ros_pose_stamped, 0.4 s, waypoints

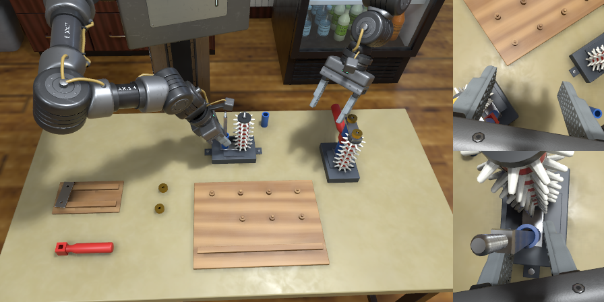R 366 31 833, 0 50 -87, 100 0 0, 32. L 485 262 999, 25 -43 -87, -87 -50 0, 68. Base. Camera 1020 -176 1672, -57 19 -80, 29 96 2
right_pose: {position: {x: 0.3664, y: 0.0314, z: 0.8333}, orientation: {x: -0.683, y: -0.683, z: -0.181, w: 0.184}}
right_gripper: {position: 0.0316}
left_pose: {position: {x: 0.4847, y: 0.2623, z: 0.9987}, orientation: {x: 0.837, y: -0.482, z: 0.225, w: 0.129}}
left_gripper: {position: 0.0677}
base: {forward: 0.0000, left: 0.0000, turn_left: 0.000}

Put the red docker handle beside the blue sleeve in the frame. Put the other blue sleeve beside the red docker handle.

right_pose: {position: {x: 0.3665, y: 0.0317, z: 0.8578}, orientation: {x: -0.683, y: -0.684, z: -0.181, w: 0.183}}
left_pose: {position: {x: 0.4678, y: 0.2559, z: 0.9873}, orientation: {x: 0.820, y: -0.506, z: 0.229, w: 0.140}}
left_gripper: {position: 0.0357}
base: {forward: 0.0001, left: 0.0000, turn_left: 0.000}
